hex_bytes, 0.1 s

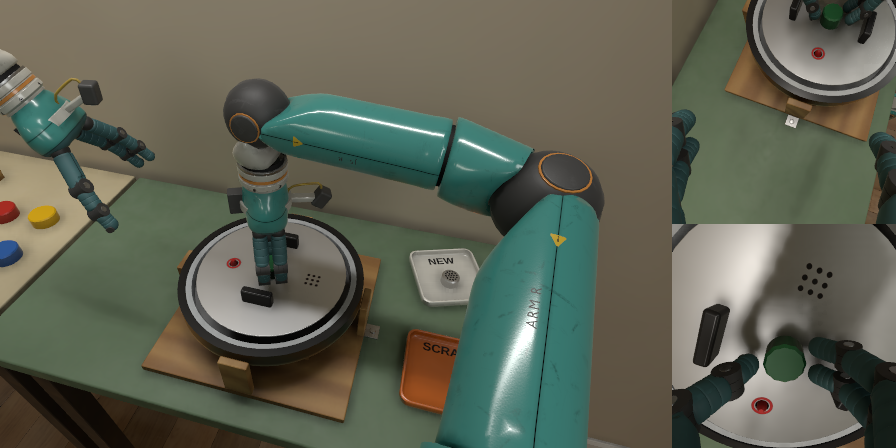R -79 455 409, -1 100 0, 17 0 -99, 37, tips 0 -28 145, 12 27 146, -12 26 146. L -284 368 466, 52 85 3, 6 -1 -100, 126, tips 0 75 145, 12 -74 147, -12 -74 147. Camera 1375, 2 68 73, 100 -3 0

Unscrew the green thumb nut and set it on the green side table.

8078037F78097F4ABFB58800800800800800800800800800800800800800800800000800800800800800800800800800
